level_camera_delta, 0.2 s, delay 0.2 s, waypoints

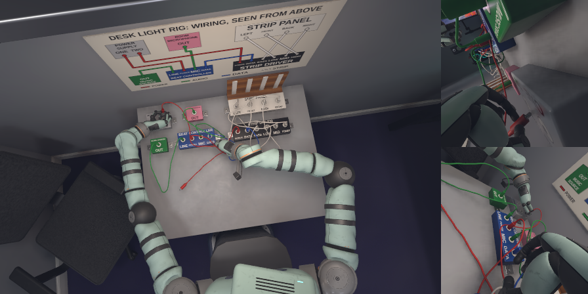R 3 1059 166, 0 100 0, -80 0 60, 11, tips 14 22 90, 15 56 92, 6 36 62. L -254 1097 342, 13 40 91, -99 4 12, 3, tips 15 -28 91, 17 -47 93, 5 -38 52. Base. Camera 1150, -2 99 17, 100 2 0

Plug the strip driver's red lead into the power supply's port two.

R500500499501501500501t499500500i500500500m500500500 L486500490500500500497t502491495i501508494m500500500 B500500500
